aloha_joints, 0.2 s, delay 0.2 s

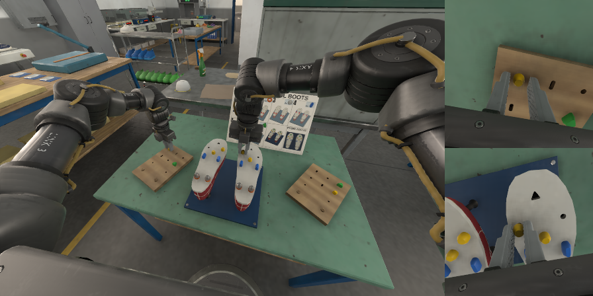R joints 113 -4 -115 79 -68 28 0, 546 -1 172, 0 0 -100, -10 -99 0, 14. L joints 97 29 -125 59 -65 21 -83, 639 384 37, 0 0 -100, -44 -90 0, 25. Torso joints 673. Base. Camera 131 13 592, 70 12 -71, 16 -99 0
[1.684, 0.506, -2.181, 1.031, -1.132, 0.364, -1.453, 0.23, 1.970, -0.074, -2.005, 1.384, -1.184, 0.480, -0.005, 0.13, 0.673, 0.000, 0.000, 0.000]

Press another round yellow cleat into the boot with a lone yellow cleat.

[1.671, 0.501, -2.184, 1.015, -1.122, 0.364, -1.458, 0.23, 1.939, -0.075, -2.016, 1.383, -1.170, 0.451, -0.002, 0.00, 0.673, 0.000, 0.000, 0.000]
